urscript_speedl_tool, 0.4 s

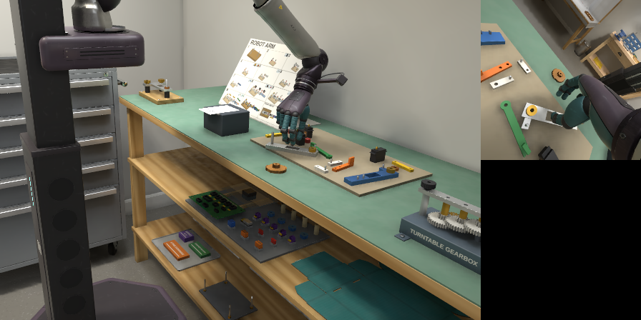R 172 392 1219, 0 100 0, -58 0 -81, 37, tips 15 21 124, 23 73 126, 6 73 125, -10 40 66, -21 39 60. Base. Camera 1301, 1 36 93, 100 -4 0

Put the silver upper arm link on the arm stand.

speedl(in_tool([-0.001, -0.018, 0.000, 0.00, 0.00, -0.13]), a=5)
rq_move(157)
set_thumb([0.000, 0.000, 0.000])
set_index([0.000, 0.000, 0.000])
set_middle([0.000, 0.000, 0.000])
set_ring([0.000, 0.000, 0.000])
set_little([0.000, 0.000, 0.000])
set_base([0.000, 0.000, 0.000])
